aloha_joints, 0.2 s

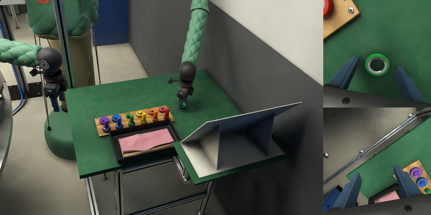R joints 86 15 -90 90 86 -89 -8, 776 136 1012, 0 0 -100, -99 12 0, 59. L joints 7 95 -40 106 85 -56 77, 516 709 807, 0 -1 -100, -88 48 0, 67. Torso joints 724. Base. Camera 1693 437 1771, -76 10 -64, 7 99 7
[0.116, 1.653, -0.693, 1.856, 1.481, -0.986, 1.345, 0.61, 1.500, 0.256, -1.567, 1.566, 1.495, -1.546, -0.143, 0.54, 0.724, 0.000, 0.000, 0.000]

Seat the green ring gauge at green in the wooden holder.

[0.112, 1.638, -0.694, 1.846, 1.470, -0.986, 1.345, 0.57, 1.500, 0.257, -1.566, 1.567, 1.495, -1.546, -0.143, 0.54, 0.724, 0.000, 0.000, 0.000]
